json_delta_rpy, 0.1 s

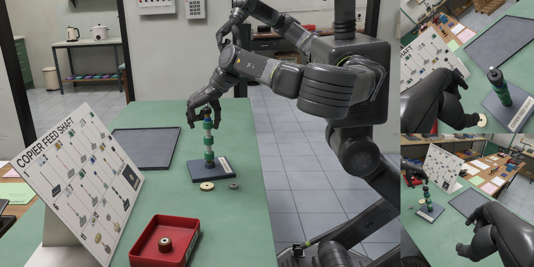R 376 -193 337, -17 39 -91, 92 40 0, 26, tips 15 18 124, 15 75 125, 6 44 74, -10 40 66, -21 39 59. L 457 201 188, -2 -13 -99, -99 13 0, 36, tips 15 -12 124, 15 -82 125, 6 -43 74, -10 -40 66, -21 -39 59. Base. Camera 364 1199 540, 10 -93 -35, -99 -8 -6

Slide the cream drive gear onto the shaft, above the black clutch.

{"left": {"position": {"x": -0.8, "y": 8.0, "z": -18.1}, "rotation": {"roll": 1.5, "pitch": -0.2, "yaw": 0.0}, "grip": 0.38}}
